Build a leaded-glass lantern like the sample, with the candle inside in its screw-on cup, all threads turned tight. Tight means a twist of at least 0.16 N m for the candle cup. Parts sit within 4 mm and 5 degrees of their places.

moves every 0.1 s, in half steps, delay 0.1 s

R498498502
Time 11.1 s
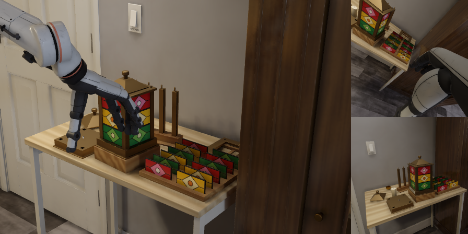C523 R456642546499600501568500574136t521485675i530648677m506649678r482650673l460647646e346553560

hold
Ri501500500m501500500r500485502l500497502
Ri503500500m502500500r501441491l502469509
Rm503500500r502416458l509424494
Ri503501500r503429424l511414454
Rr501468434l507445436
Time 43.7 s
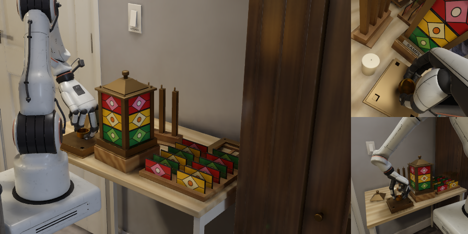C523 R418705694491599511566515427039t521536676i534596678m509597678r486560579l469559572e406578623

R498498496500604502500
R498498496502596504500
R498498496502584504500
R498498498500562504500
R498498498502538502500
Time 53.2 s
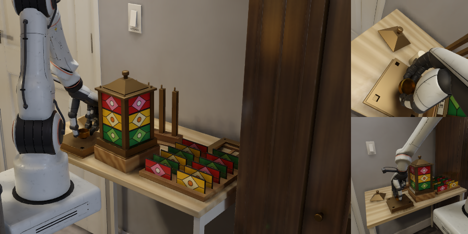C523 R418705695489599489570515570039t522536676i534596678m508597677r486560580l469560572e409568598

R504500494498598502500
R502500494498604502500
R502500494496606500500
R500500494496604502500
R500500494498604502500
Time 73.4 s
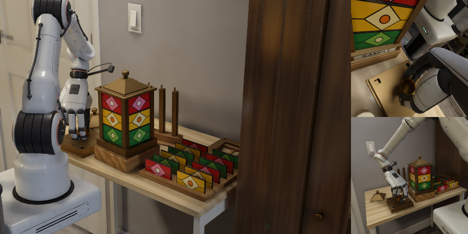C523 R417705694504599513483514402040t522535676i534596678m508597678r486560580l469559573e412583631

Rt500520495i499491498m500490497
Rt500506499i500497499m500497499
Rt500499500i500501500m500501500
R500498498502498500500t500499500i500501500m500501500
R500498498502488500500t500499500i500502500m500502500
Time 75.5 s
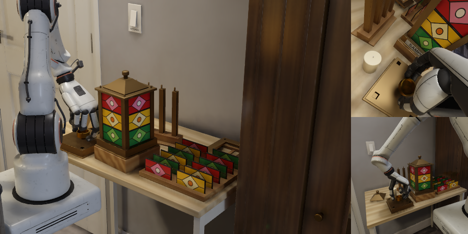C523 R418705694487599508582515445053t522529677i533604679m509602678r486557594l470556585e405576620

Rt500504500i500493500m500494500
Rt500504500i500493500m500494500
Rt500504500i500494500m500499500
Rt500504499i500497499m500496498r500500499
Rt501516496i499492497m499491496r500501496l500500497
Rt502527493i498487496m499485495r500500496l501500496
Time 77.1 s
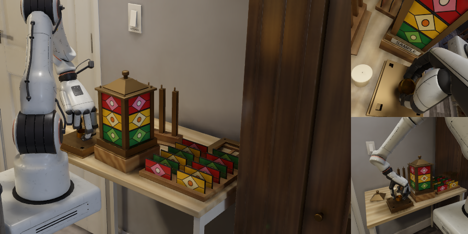C523 R418706694492599512556514418040t522535676i534596678m509597678r486559582l470558574e407580625

Rr500502498l500501498
hold
R500498498502502502500
R500498498502514500500
R500498498502528500500
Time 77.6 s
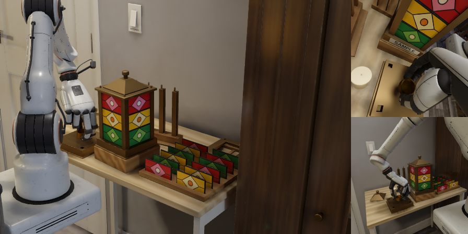C523 R418706694492599512552514416040t522535676i534596678m509597678r486560579l469559572e407580626

R498498496500544500500
R498498496500556502500
R500498498502550502500
R500498498502534502500
R500498498502516502500
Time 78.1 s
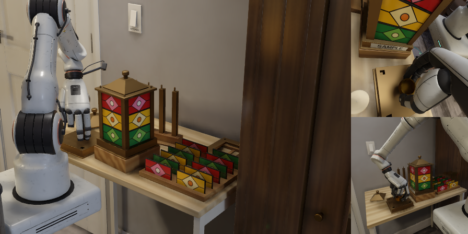C523 R418706694498599514514514402040t521535676i534596678m509597678r486560579l469559572e410582629

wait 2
Rt502523494i498489497m499488496
Rt501508499i499496500m500496499
Rt500499500i500501500m500501500
R500498498502498500500t500499500i500501500
R500498498500488500500t500499500i500502500m500501500
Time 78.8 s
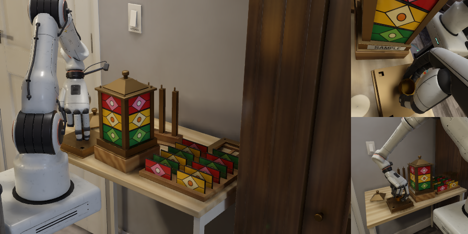C523 R418705694498599515513515402044t521533676i534598678m509599678r486560579l469559572e410582629

R500498498500474500500t500498500i500502500m500502500
R502498498502452500500t500495500i500506500m500506500r500499502l500499502
R502498498502432500500t500493500i500507500m500508500r500496504
R502498500500418500500t500496500m500505500r500498509l500499506
R502498502500410498500i499502500r500499506l502496506
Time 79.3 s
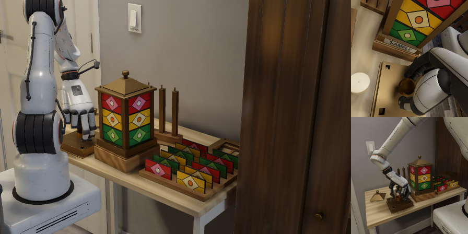C523 R417706694490599512558515420058t521527677i534605678m509607678r486557584l469558575e407579624

R502498502500404498500r500500504l501498508
R502496500502406498500r500500503
R502496500502414498500l500501504
R500498500500426498500r500500503l501500502
R500498500500446500500r500500503
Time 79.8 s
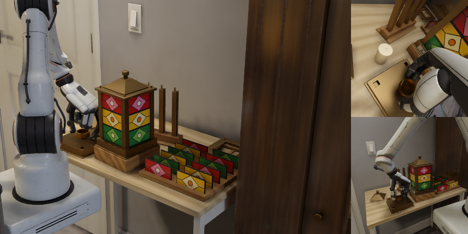C523 R418706694485599500598515490058t521527676i533606678m509607678r486557590l469556583e405573612

R500498500502466500500r500500503l501499501
R502498498502484500500
R500498498
hold
hold
Rt500505500i500495500m500494500
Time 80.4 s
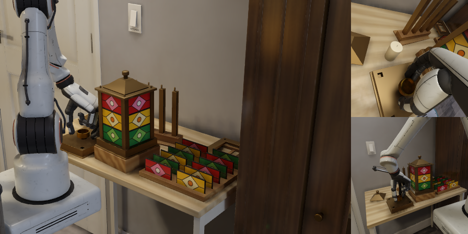C523 R418706694484599498599516506058t521527676i533606678m509607678r486557593l470555584e406571609

hold
Ri500495500m500494500
Rt500504500i500495500m500494500
Ri500495500m500494500
Rt500504500i500499500m500499499
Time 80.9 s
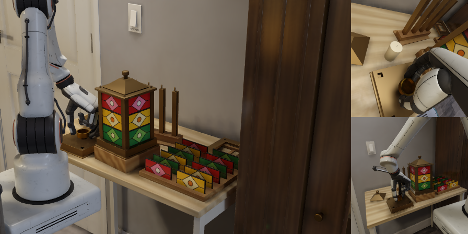C523 R418706694484599498599516505044t521533677i534598678m509598679r486557593l470555584e406571609

Rt500501500i500499500m500498499
Rt501511497i499494498m500493497r500500498l500500498
Rt502522494i499487497m499487496r500500496l500500496
Rt503530491i498483495m499483494r500500496l501501496
R500498498500508500500i498485496r500500496l501501496
R500498498500524500500i498484496r500500496l501501496
R500496496500546500500t503529492r500501496
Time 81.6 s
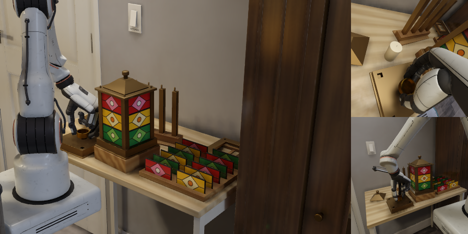C523 R418706694485599499599515501040t521536676i534597678m509597678r486557588l470556579e405572611

R500496494500568500500r500501496l500501497
R500498496500568502500r499501496l500501497
R500498496500554502500
R500498496500532502500t508529492i497486496m500484495r499501497l500501497
R500498496500514502500
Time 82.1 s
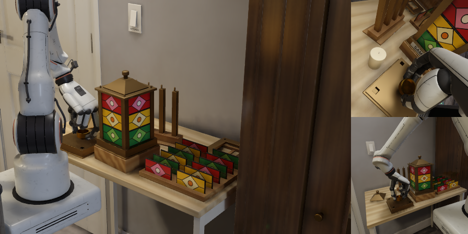C523 R418706694488599507587514452039t517536676i535595678m508597677r486558582l470558575e405576619

hold
Rt510529492r500502498l500501499
hold
R500498498500506502500t511529492r500502499
R500498496500514502500
R500498496500520502500
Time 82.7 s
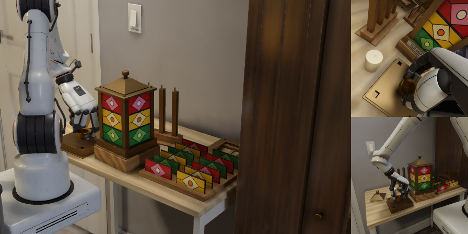C523 R418706694488599508583514446039t517536676i535595677m509597678r486561580l469559572e405576620

R500498496500520502500t513530492
R500498496500516504500
R500498496500510504500
hold
Rt515530491
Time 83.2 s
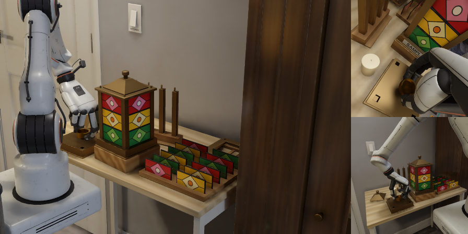C523 R418705695488599509578515439040t517535676i535595678m510598678r486561580l469559572e405577621

hold
Rt508516497i498493499m499491498
Rt499500500i500499500m500499500
R498498496500504502500t500499500i500501500m500501500
Rt500499500i500501500m500501500
R500488498t500499500i500502500m500502500
R500468498t500497500i499502500m500502500
R500452498t502491500i499509500m500508499r500499502l501498503
R502450498t503492500i498511499r500497509l501496505
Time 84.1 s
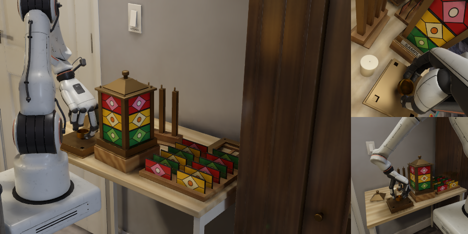C523 R417701694488599509577515438047t516532676i535599678m510602679r486561580l469559572e406575618

R502464498t504495500i499508500r500499507l501497508
R502482498i499502500m499501500r500499504l500499504
R500496498r500500503l501500502
Rl501500502
Rr500500503
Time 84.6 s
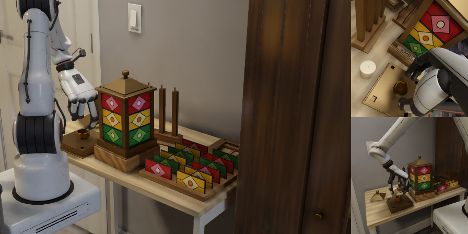C523 R417695694488599509577515438061t520525676i534608678m509608678r486558588l469556580e406574616

Rt501499501i500502501m500499500l500500502
Rt501490502i498512503m499487495
Rt501476502i494521502m498465471r500499501
Rt500468500i493531499m499457442r500499502l501500501
Rt500474498i492527496m501471444r500499502l501500502
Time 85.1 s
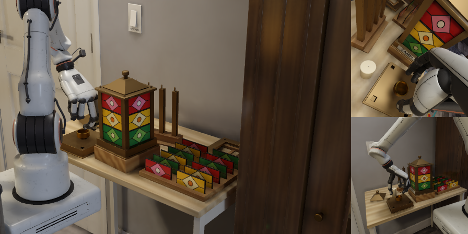C523 R417695694488599509577515438073t521509679i530625680m507580659r486558591l469556582e406574616

Rt500482497i493518496m501492465r500500503l501500502
Rm501498487r500500502l500500502
Rm501499492
Rm501499494
R502494498t500508501i500495501
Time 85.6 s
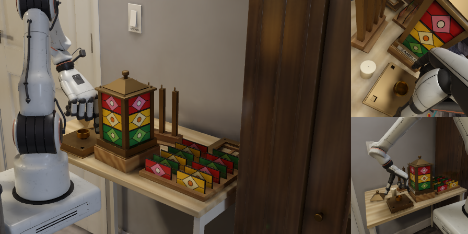C523 R417695694488599509577515438099t521485675i521649676m509561608r486557594l470555585e406574616

R502486500t500514501i500489502
R502478504500494500500t500515501i500489501
R502474506500488498500t500512500i500488500
R505468510498484498500t500513500i500488500
R505464514498478498500t500514500i500487500
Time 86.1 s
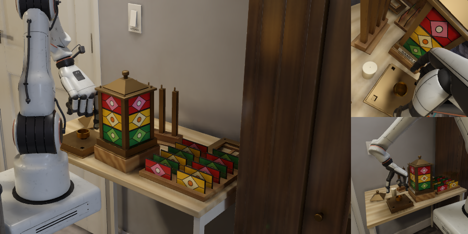C523 R418690696488599508581514443073t521503677i522632678m509562606r486557594l470555585e406573614

R507458520500474498500t500514500i500487500
R507448522500470498500t500511500i500487500
R510440525500464496500t500510500i500487500
R510436527500460496500t500509500i500488500
R512436527500458496500t500509500i500488500
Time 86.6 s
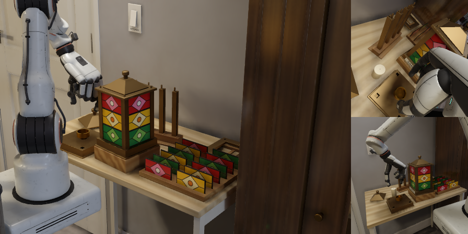C523 R420677702488599503594512468043t521522677i522611678m509562606r486557594l470555585e406571609

R516436527500458494500t500509500i500488500
R522438527500458494500t500509500i500489500
R527446524502458496500t500509500i500495500
R535454522502458496500t500503500i499496500
R543458518502458496500t500504500
